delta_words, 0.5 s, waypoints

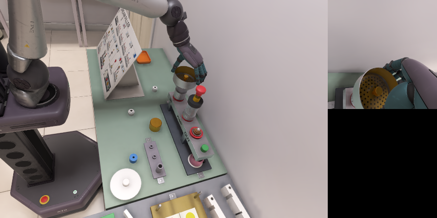R 176 438 568, -1 100 0, 96 1 -29, 96, tips 15 -7 124, 21 105 124, 4 104 125, -13 100 121, -28 99 105. Base. Camera 1476, 15 75 64, 98 -19 0

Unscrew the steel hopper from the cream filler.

R right 1 down 1 near 1 ccw 59 tipright 1 close 15t503551499i499469505m501479500r500497500l500498501 B500500500
